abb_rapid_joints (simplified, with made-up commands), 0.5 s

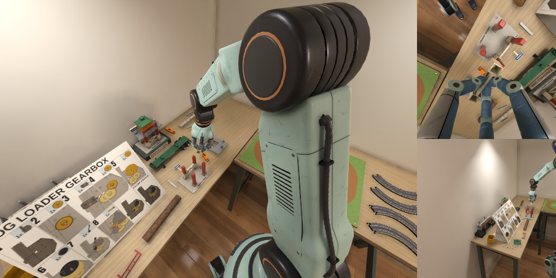R joints 2 17 111 3 43 -34, 446 -7 173, 4 3 -100, 87 50 4, 0, tips 0 -10 146, 6 4 146, -5 3 145. Torso joints 289. Base. Camera 41 174 719, 59 -31 -74, -46 -89 0
MoveAbsJ [1.8,17.2,110.8,2.8,43.0,-33.5], v10, fine, tool0;
g_MoveTo 0.0;
Set_thumb [0.0,-9.6,145.8];
Set_index [5.7,3.9,145.8];
Set_middle [-5.5,3.1,145.4];
Set_torso [288.9];
Set_base [0.0,0.0,0.0];

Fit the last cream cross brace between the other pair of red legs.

MoveAbsJ [-5.3,13.4,121.2,1.8,36.5,-23.2], v200, fine, tool0;
Set_thumb [0.0,-0.5,140.8];
Set_index [-6.1,-3.5,137.9];
Set_middle [6.5,-4.0,137.5];
Set_base [0.1,0.0,0.0];
